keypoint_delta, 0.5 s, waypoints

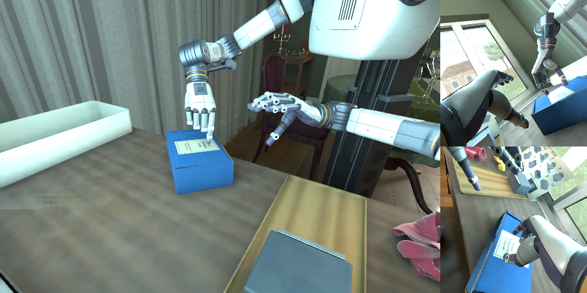R -33 264 575, 0 100 0, 21 0 -98, 33, tips 15 15 125, 14 81 126, 6 43 74, -10 40 66, -21 39 60. L 109 211 518, -83 50 -26, 48 87 15, 96, tips 15 12 123, 21 -105 125, 4 -106 125, -13 -107 121, -28 -102 104. Camera 1099, 1 47 88, 100 -2 0

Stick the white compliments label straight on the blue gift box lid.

R477448572496500522506500479t501485500i501513500m500500500r500500500l500500500 L501500500500500500500500500t500500500i500499500m500500500r500501500l500497499
